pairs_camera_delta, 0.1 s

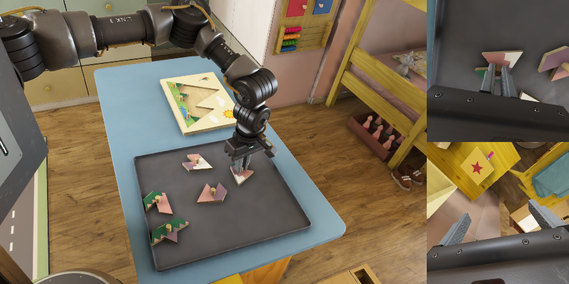R -119 386 94, -7 71 70, 9 -69 72, 110. L 85 75 936, -6 72 70, -85 32 -41, 11. Base. Camera 731, 6 -71 -70

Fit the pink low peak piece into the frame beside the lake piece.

R: position x=+0 y=+0 z=+0 rotation rx=+0.0 ry=+0.0 rz=+0.0 | L: position x=+0 y=-3 z=-2 rotation rx=+0.0 ry=+0.1 rz=+0.0 grip=-11 | base forward=+0 left=+0 turn_left=+0.0
